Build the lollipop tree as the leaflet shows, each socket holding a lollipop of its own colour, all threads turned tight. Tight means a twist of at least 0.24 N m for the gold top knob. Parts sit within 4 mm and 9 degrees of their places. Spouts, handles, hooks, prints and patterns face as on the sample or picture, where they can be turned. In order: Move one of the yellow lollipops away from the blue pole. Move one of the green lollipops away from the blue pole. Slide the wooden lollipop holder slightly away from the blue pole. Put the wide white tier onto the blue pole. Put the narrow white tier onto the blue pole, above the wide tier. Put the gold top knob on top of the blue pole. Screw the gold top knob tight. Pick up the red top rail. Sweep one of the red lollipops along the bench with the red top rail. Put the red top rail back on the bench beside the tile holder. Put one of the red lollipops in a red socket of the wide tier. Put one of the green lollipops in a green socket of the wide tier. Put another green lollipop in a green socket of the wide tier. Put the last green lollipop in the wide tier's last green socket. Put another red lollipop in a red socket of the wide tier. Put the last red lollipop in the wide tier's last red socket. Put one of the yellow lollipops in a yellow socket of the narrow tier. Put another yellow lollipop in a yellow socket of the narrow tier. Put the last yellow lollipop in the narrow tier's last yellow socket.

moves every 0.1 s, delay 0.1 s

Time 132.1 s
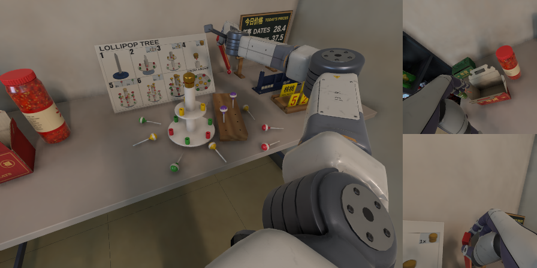C541 R522559471472564572531435569004t515535624i515563625m507545563r490543556l478542551e572543349 L380518310500600500574500433096t515512623i521394624m504394625r487393622l472396602e390512222 E452542

R500500500
R500500503
R502500508501500500500
R504500514
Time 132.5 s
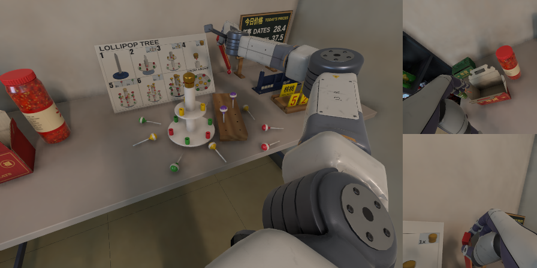C541 R522559472472563572531435569004t515535624i515563625m507545563r490543556l478542551e572543349 L380518310500600500574500433096t515512623i521394624m504394625r487393622l472396602e390512222 E452542

R505500518
R505500521501499500500
R507501523
R507504522
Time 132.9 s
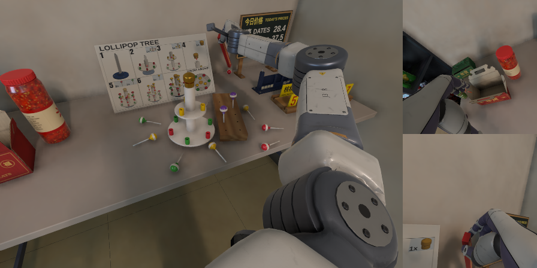C541 R525559480471563572530434569004t515535624i515563625m507545563r490543556l478542551e566542352 L380518310500600500574500433096t515512623i521394624m504394625r487393622l472396602e390512222 E452542

R506507518
R504511513
R503513507
R502513502
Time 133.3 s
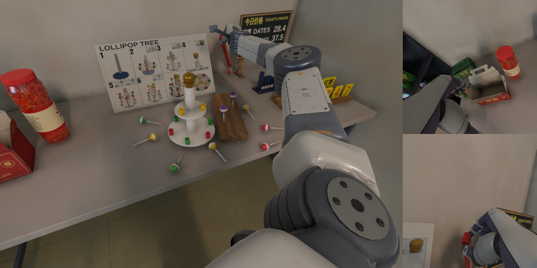C541 R527563486471563572530434569004t515535624i515563625m507545563r490543556l478542551e556544355 L380518310500600500574500433096t515512623i521394624m504394625r487393622l472396602e390512222 E452542

R501509500
R500506500
hold
hold
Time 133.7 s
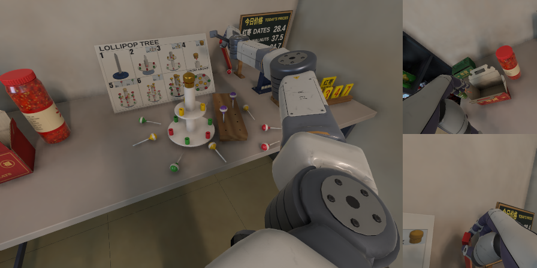C541 R527567487471562573531434569004t515535624i515563625m507545563r490543556l478542551e555547356 L380517310500600500574500433096t515512623i521394624m504394625r487393622l472396602e390512222 E452542

hold
hold
hold
R500499500
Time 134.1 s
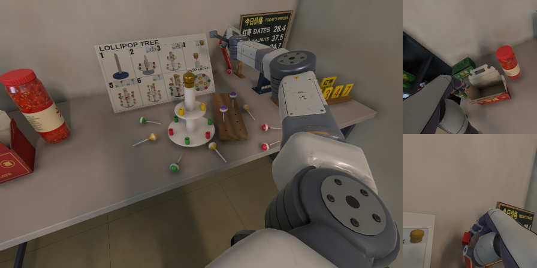C541 R527567487471562573531434569004t515535624i515563625m507545563r490543556l478542551e555547356 L380518310500600500574500433096t515512623i521394624m504394625r487393622l472396602e390512222 E452542

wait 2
R500499499
hold
R500499500
R500500499
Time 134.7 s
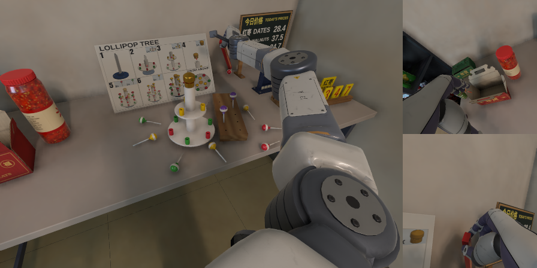C541 R527566487472563573531434569004t515535624i515563625m507545563r490543556l478542551e555547356 L380518310500600500574500433096t515512623i521394624m504394625r487393622l472396602e390512222 E452542

R499500496
R500499494500499501500
R501498494
R501497493499499501500
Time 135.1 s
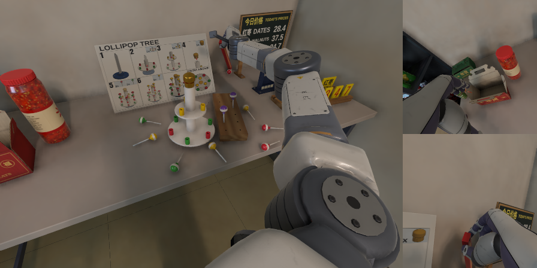C541 R527566485471563572530434569004t515535624i515563625m507545563r490543556l478542551e557547355 L380518310500600500574500433096t515512623i521394624m504394625r487393622l472396602e390512222 E452542

R500497492498498501500
R501497491498498501500
R502497490498497501500e514493495
R502497489499497501500
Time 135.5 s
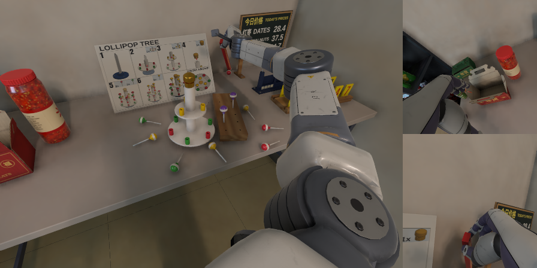C541 R527565482468564570530436571004t515535624i515563625m507545563r490543556l478542551e562545353 L380518310500600500574500433096t515512623i521394624m504394625r487393622l472396602e390512222 E452542

R503497489499496501500
R503498489498496500500
R504498489498496500500
R503498489499496501500
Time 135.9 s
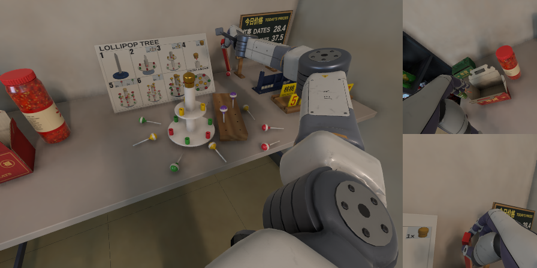C541 R528564478464565567527438574004t515535624i515563625m507545563r490543556l478542551e569544351 L380517310500600500574500433096t515512623i521394624m504394625r487393622l472396602e390512222 E452542

R503499491499496501500
R502499492499497500500
R502499493499497500500
R501499495
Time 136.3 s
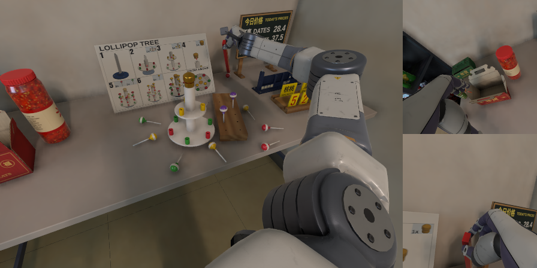C541 R529564474460566564524440576004t515535624i515563625m507545563r490543556l478542551e574544348 L380517310500600500574500433096t515512623i521394624m504394625r487393622l472396602e390512222 E452542

hold
hold
hold
R501499498
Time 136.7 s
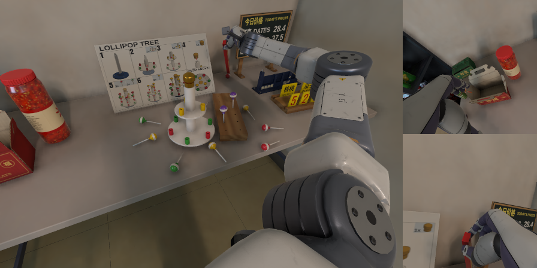C541 R529564472459566563523440577004t515535624i515563625m507545563r490543556l478542551e576544347 L380517310500600500574500433096t515512623i521394624m504394625r487393622l472396602e390512222 E452542

R502499495501499500500e507508498
R503499493501498501500
R504501492500497501500
R503499491500497501500
